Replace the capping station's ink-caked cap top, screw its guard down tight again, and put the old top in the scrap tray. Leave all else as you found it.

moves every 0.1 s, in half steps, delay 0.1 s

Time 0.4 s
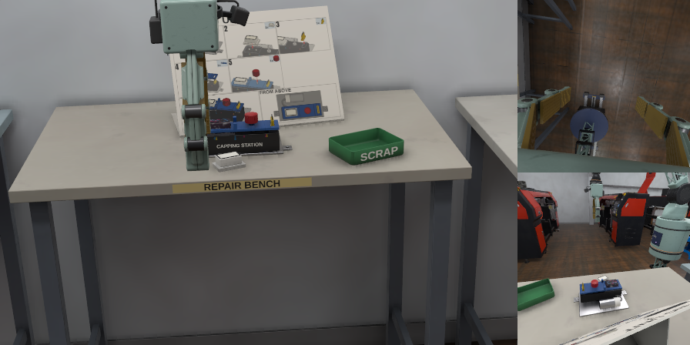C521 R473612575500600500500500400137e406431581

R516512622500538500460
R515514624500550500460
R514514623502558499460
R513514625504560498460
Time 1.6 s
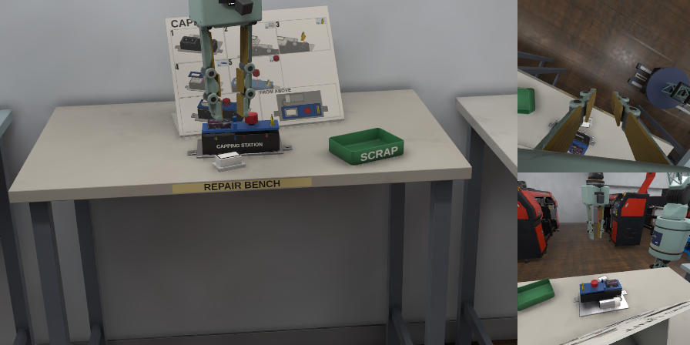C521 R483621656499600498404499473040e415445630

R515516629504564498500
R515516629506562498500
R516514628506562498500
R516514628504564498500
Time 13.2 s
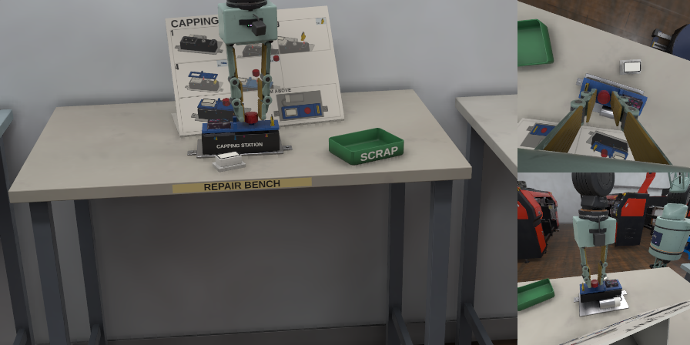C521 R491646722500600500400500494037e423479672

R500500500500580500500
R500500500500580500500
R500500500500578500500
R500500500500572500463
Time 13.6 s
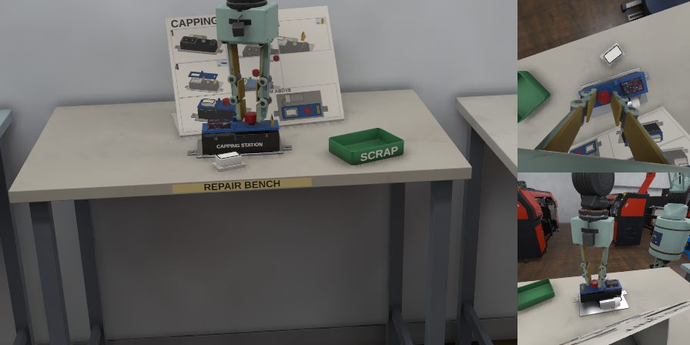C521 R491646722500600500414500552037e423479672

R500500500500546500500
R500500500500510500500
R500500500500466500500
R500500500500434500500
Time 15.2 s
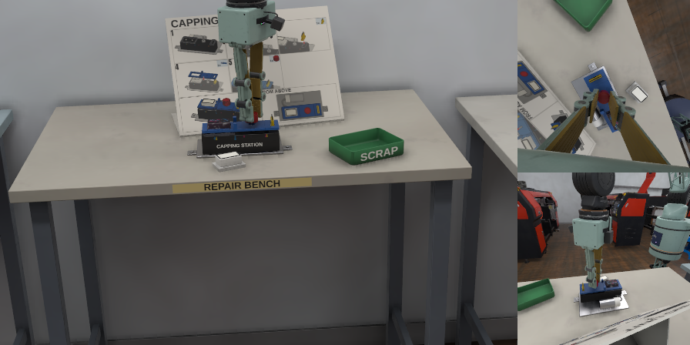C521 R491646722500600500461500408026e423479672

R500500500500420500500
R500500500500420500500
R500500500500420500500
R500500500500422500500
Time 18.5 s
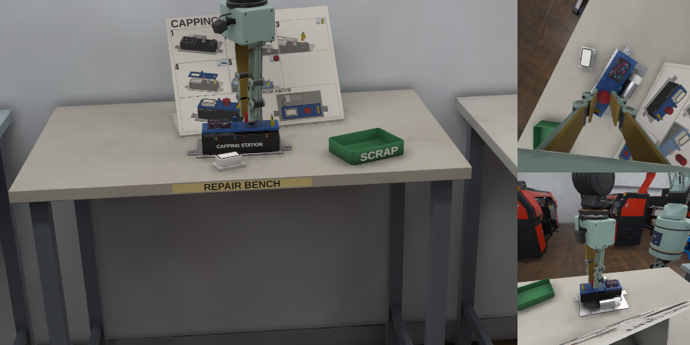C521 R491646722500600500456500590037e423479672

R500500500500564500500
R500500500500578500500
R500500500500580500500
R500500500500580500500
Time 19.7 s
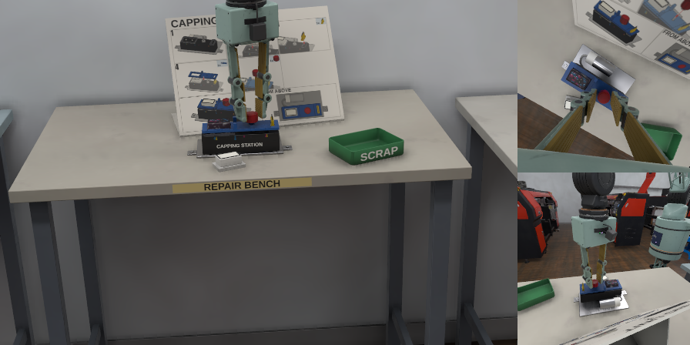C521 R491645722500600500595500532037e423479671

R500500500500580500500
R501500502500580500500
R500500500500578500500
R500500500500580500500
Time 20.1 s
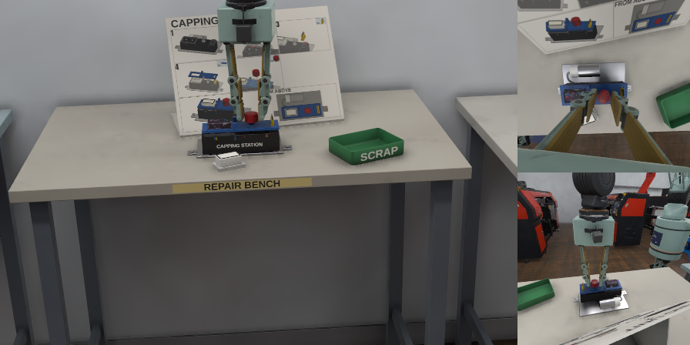C521 R491645723500600500596500473037e423479672

R500500500500580500500
R500500500500578500500
R500500500500580500500
R500500500500580500500
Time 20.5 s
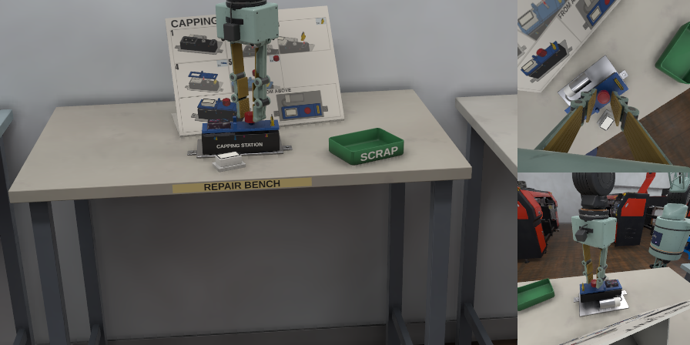C521 R491646722500600500564500423037e423479672

R500500500500580500500
R500500500500578500500
R500500500500578500500
R500500500500580500500
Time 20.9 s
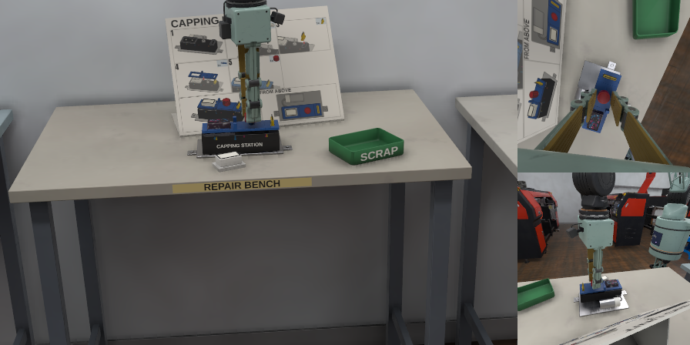C521 R491645722500600500508500400037e423479672

R500500500500580500500
R500500500500580500500
R500500500500578500500
R500500500500578500500
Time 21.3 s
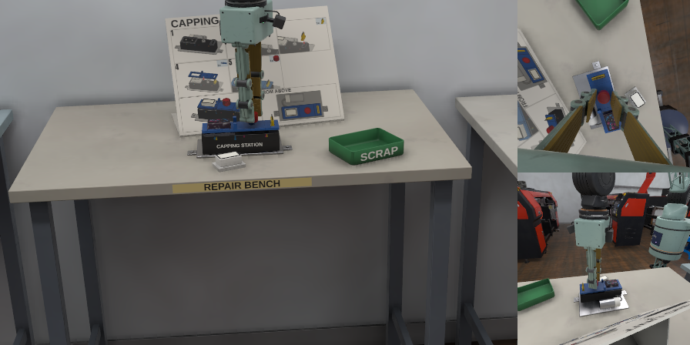C521 R491645722500600500450500414037e423479672

R500500500500580500500
R500500500500580500500
R500500500500580500500
R500500500500578500500
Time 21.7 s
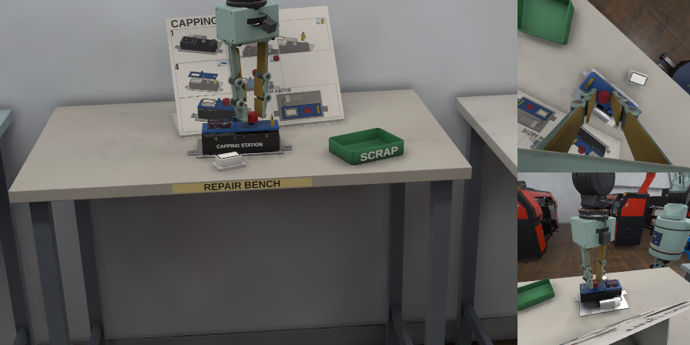C521 R491646722500600500409500458037e423479672

R500500500500580500500
R500500500500580500500
R500500500500578500500
R500500500500580500500
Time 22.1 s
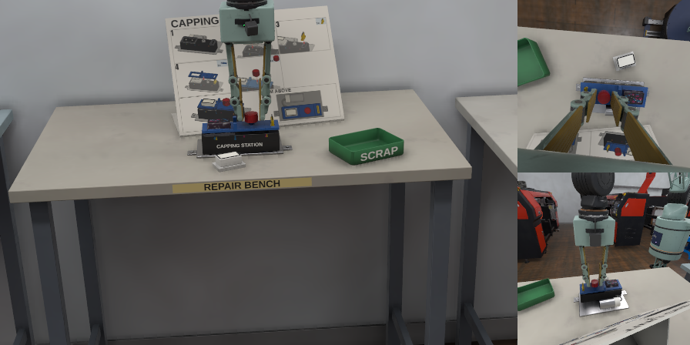C521 R491646722500600500401500517037e423479672

R500500500500580500500
R500500500500574500463
R500500500500544500500
R500500500500508500500
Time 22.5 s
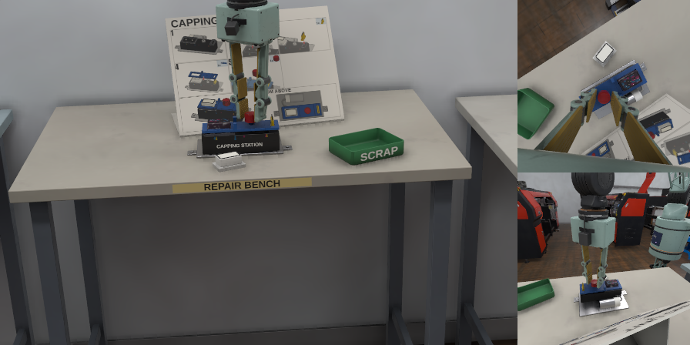C521 R491645722500600500425500567037e423480672

R500500500500466500500
R500500500499434498500
R500500500499420498500
R500500500500420500500
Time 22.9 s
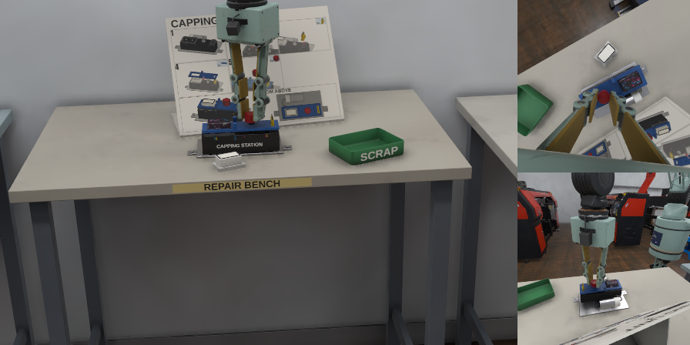C521 R491646723500600500409500541028e423479672

R500500500500420500500
R500500500500420500500
R500500500500420500500
R500500500500420500500
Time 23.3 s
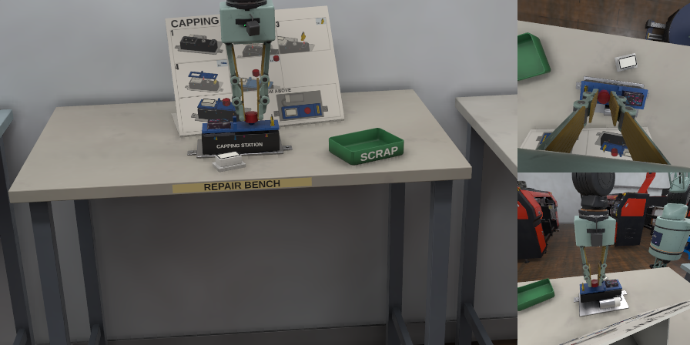C521 R491646723500600500402500481028e423479672

R500500500500422500500
R500500500500422500500
R500500500500420500500
R500500500500420500500
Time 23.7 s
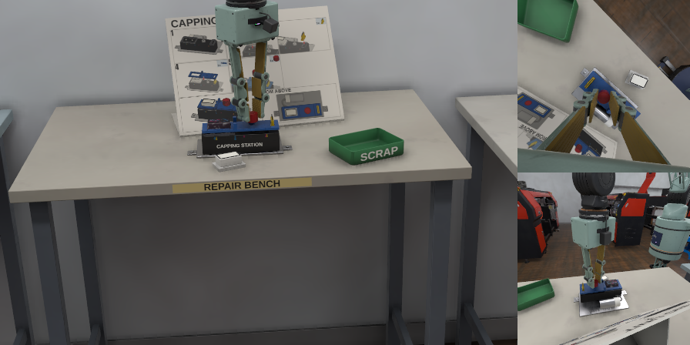C521 R491646723500600500430500429028e423479672

R500500500500420500500
R500500500500420500500
R500500500500422500500
R500500500500420500500
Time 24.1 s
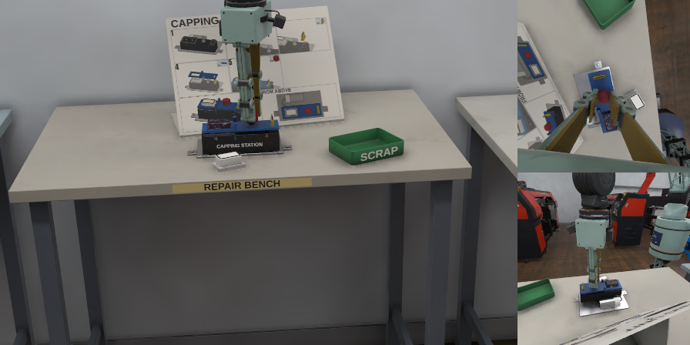C521 R491645723500600500483500401028e423479672

R500500500500420500500
R500500500500420500500
R500500500500420500500
R500500500500420500500
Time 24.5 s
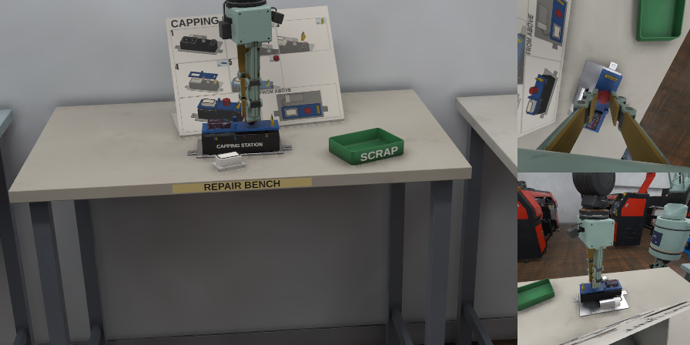C521 R491645722500600500542500409028e423479672

R500500500500420500500
R500500500500422500500
R500500500500422500500
R500500500500420500500
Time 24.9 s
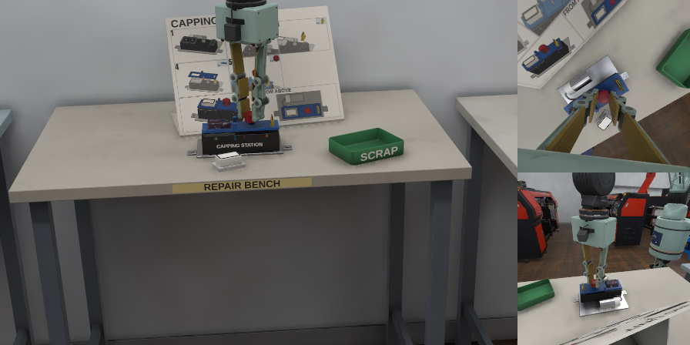C521 R491645722500600500586500450028e423479672

R500500500500420500500
R500500500500420500500
R500500500500420500500
R500500500500422500500
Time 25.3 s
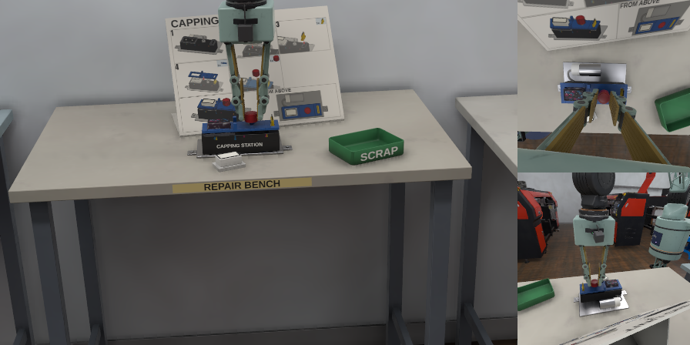C521 R491645722500600500600500508028e423479672

R500500500500422500500
R500500500500420500500
R500500500500420500500
R500500500500420500500
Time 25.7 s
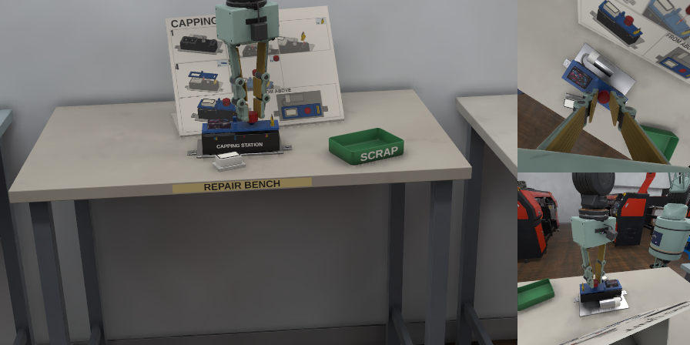C521 R491645722500600500577500563028e423479672

R500500500500420500500
R500500500500422500500
R500500500500422500500
R500500500500420500500
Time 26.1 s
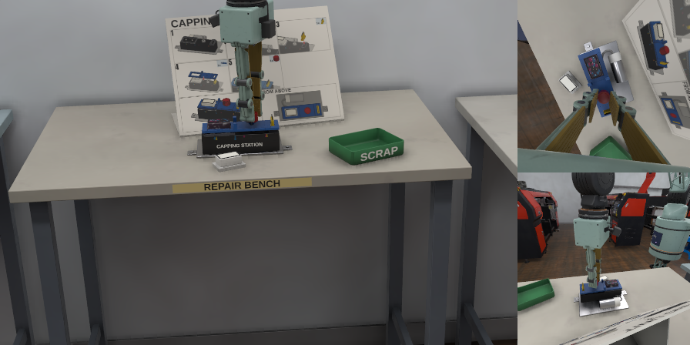C521 R491645722500600500528500596028e423479672

R500500500500420500500
R500500500500420500500
R500500500500426500500
R500500500500454500500
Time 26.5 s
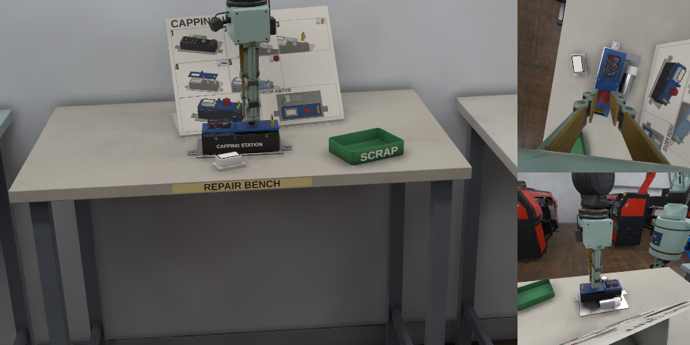C521 R491645723500600500468500595028e423479672

R500500500500484500500
hold
hold
R500500500500502500510
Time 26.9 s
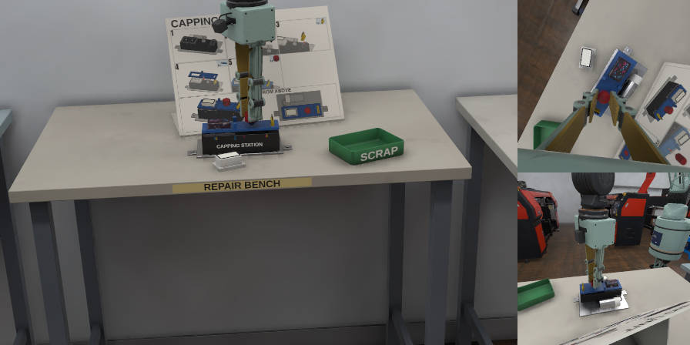C521 R491645723500600500456500590028e423479672

R500500500500508500508
R500500500500534500500
R500500500500564500500
R500500500500578500500
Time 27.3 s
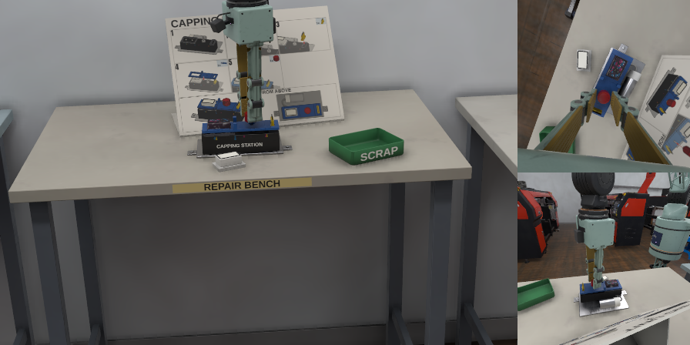C521 R491645723500600500480500598037e423479672

R500500500500580500500
R500500500500580500500
R500500500500580500500
R500500500500580500500
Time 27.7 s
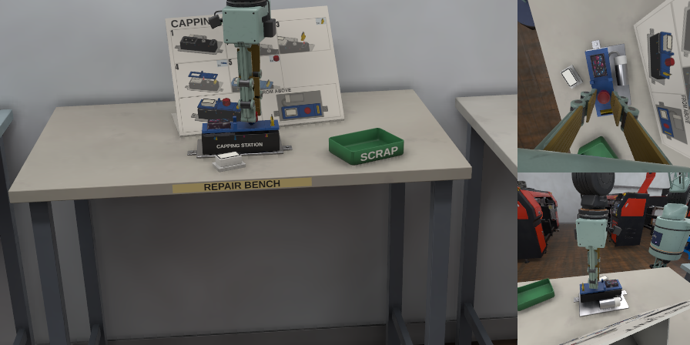C521 R491645722500600500540500592037e423479672

R500500500500580500500
R500500500500580500500
R500500500500578500500
R500500500500578500500
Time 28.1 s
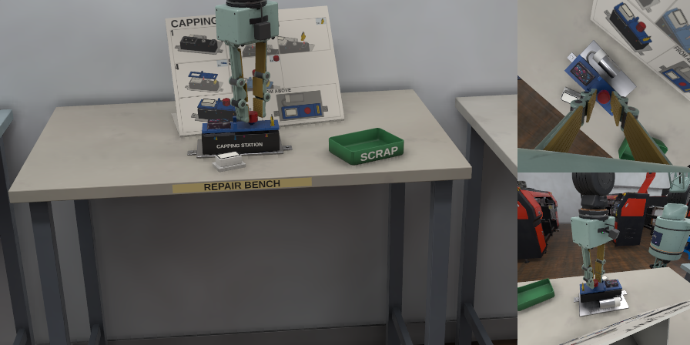C521 R491645722500600500585500553037e423479671

R500500500500580500500
R500500500500580500500
R500500500500578500500
R500500500500580500500
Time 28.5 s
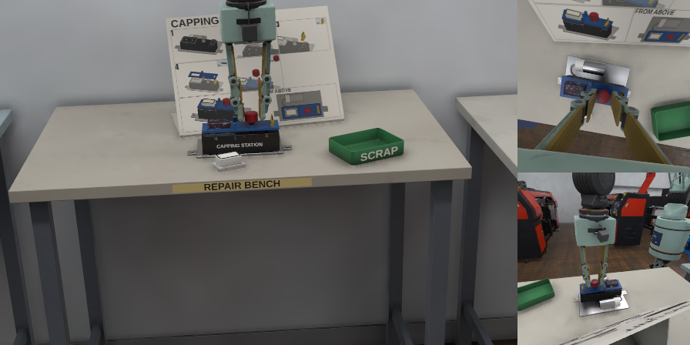C521 R491645722500600500600500495037e423479671

R500500500500580500500
R500500500500578500500
R500500500500580500500
R500500500500580500500
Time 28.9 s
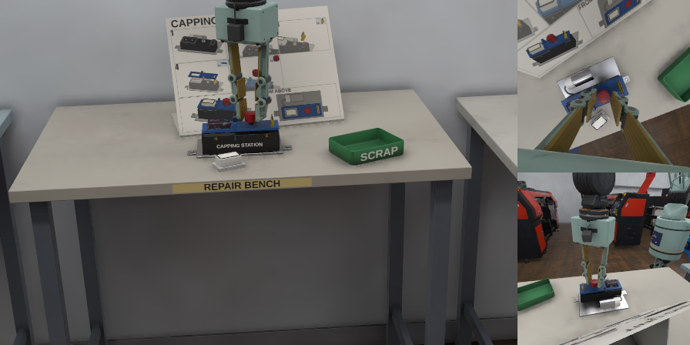C521 R491645722500600500579500439037e423479672

R500500500500578500500
R500500500500578500500
R500500500501580502500
R500500500501580502500
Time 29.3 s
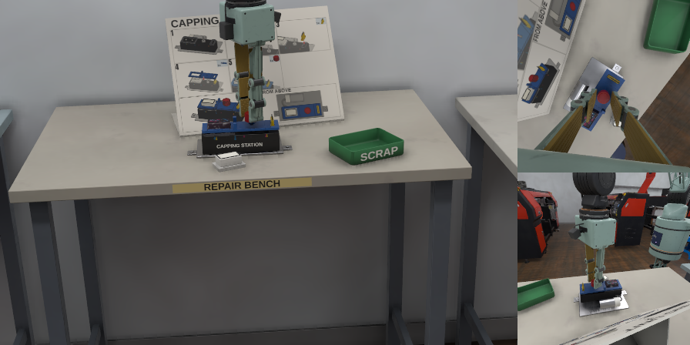C521 R491645722500600500530500405037e423479672

R500500500500580500500
R500500500500580500500
R500498500500578500500
R500500500500578500500
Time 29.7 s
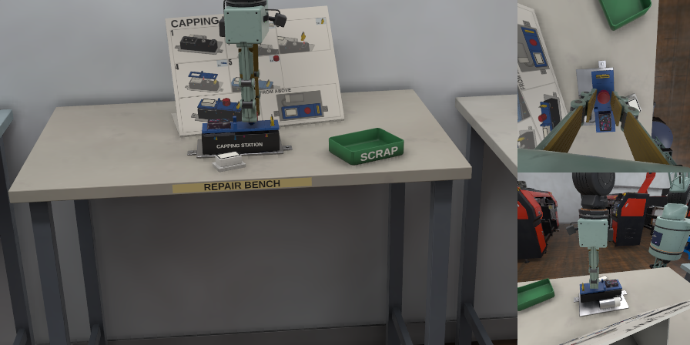C521 R491645722500600500470500404037e423479671

R499500503500578500500
R500500500500580500500
R500500500500580500500
R500500500500580500500
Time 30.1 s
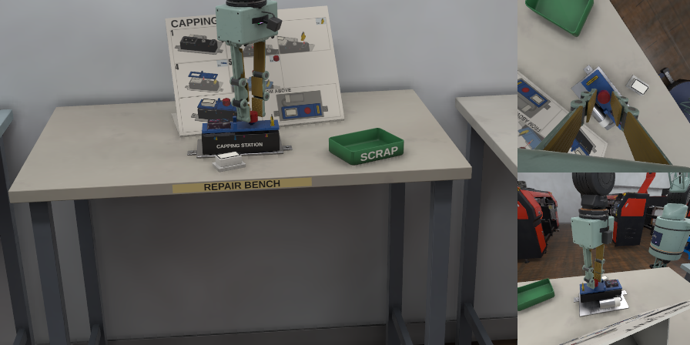C521 R491645722500600500421500438037e423479672

R500500500500580500500
R500500500500580500500
R500500500500578500500
R500500500500578500500
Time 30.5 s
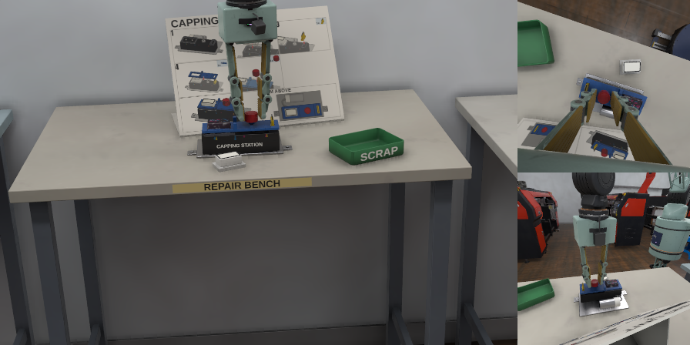C521 R491645723500600500400500494037e423479672

R500500500500580500500
R500500500500580500500
R500500500500578500500
R500500500500572500463
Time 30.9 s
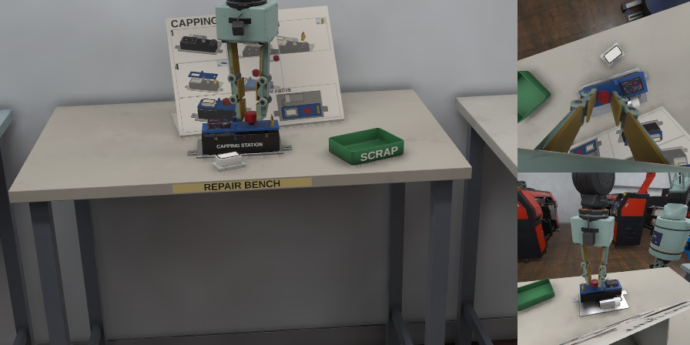C521 R491645722500600500414500552037e423479672

R500500500500544500500
R500500500500510500500
R500500500500468500500
R500500500500434500500
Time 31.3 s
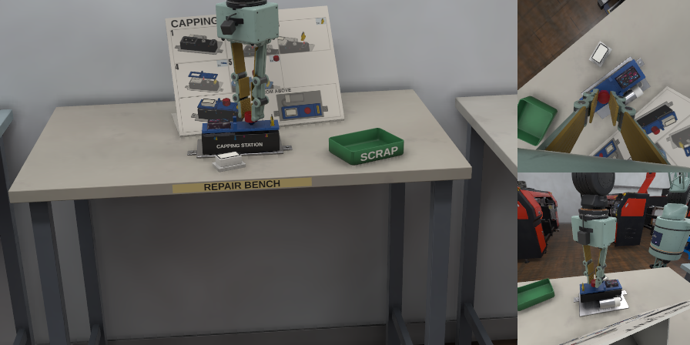C521 R491645723500600500420500560027e423479672

R500500500500420500500
R500500500500418500500
R500500500500420500500
R500500500500422500500
